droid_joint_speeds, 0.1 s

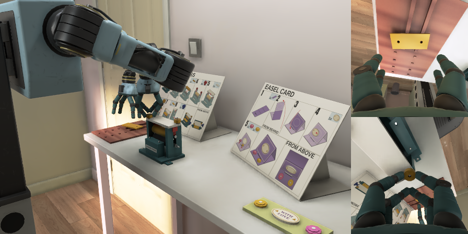R joints 64 6 -78 87 -119 91 108, 432 77 147, 6 10 -99, -85 53 0, 17, tips 19 -16 130, 19 17 131, -19 5 127, -19 -5 127. L joints 94 52 -125 83 -75 68 -51, 467 326 85, -18 -4 -98, 24 -97 0, 109, tips 19 62 131, 19 -63 131, -19 -63 131, -19 63 131. Torso joints 819. Base. Camera -228 -994 479, 57 78 -27, 80 -60 -3

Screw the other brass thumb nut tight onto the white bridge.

[-0.06, -0.05, 0.07, -0.02, -0.17, 0.14, 0.96, 0.98, 0.000, 0.000, 0.000, 0.000, 0.000, 0.000, 0.000, 0.000, 0.000, 0.000, 0.000, 0.000, 0.00, -0.01, 0.00, -0.01, 0.00, 0.00, 0.00, 0.03, 0.000, 0.000, 0.000, 0.000, 0.000, 0.000, 0.000, 0.000, 0.000, 0.000, 0.000, 0.000, 0.000, 0.000, 0.000, 0.00]
